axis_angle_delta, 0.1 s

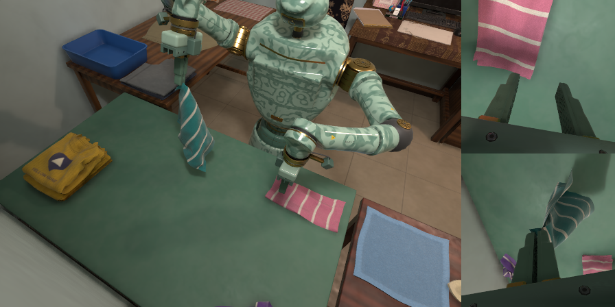R 600 -179 1145, 31 -1 -95, -95 -1 -31, 2. L 592 179 902, 0 0 -100, 100 0 0, 44. Base. Camera 1053 218 1541, -57 -29 -77, -49 87 3

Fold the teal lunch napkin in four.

right position: 0.0 0.0 0.0; gripper: 0.5
left position: 0.0 0.0 0.0
base: 0.0 0.0 0.0
